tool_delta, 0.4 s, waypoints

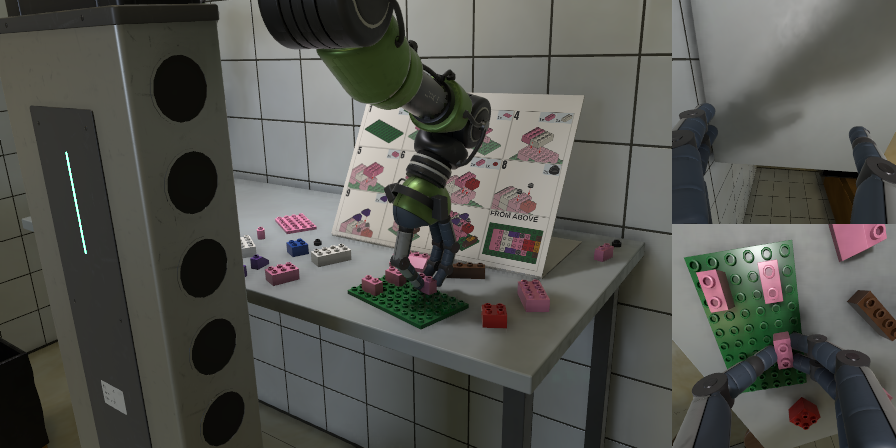R 111 362 837, 4 100 4, 83 -6 56, 9, tips 0 -13 144, 12 12 147, -12 14 146. L -366 196 1484, 0 100 0, -62 0 -79, 126, tips 0 75 145, 12 -74 147, -12 -74 147. Base. Camera 1138, -2 31 95, 100 6 0

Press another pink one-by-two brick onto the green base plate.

R499499502498500500491t500521490i500480491m500482492 L500500500500500500500 B500500500
